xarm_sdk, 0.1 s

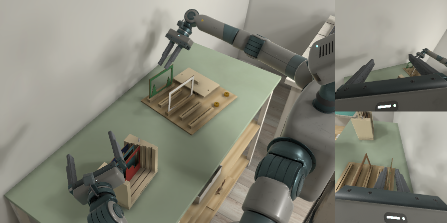R 790 -274 184, 12 73 -67, 99 -15 0, 30. L 570 437 408, 77 -63 -11, -54 -74 41, 128. Base. Camera 32 896 1223, 38 -61 -70, -83 -55 4
right.set_servo_cartesian([789.7, -273.8, 184.0, 179.6, -48.0, 81.5])
right.set_gripper_position(197)
left.set_servo_cartesian([569.6, 436.7, 408.0, 105.8, -65.0, 36.6])
left.set_gripper_position(850)
base.move(0.0, 0.0, 0.0)

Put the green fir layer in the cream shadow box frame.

right.set_servo_cartesian([790.0, -273.1, 179.6, 179.6, -48.0, 81.5])
left.set_servo_cartesian([569.6, 436.6, 408.0, 105.8, -65.0, 36.6])
base.move(-0.2, -0.1, 0.0)
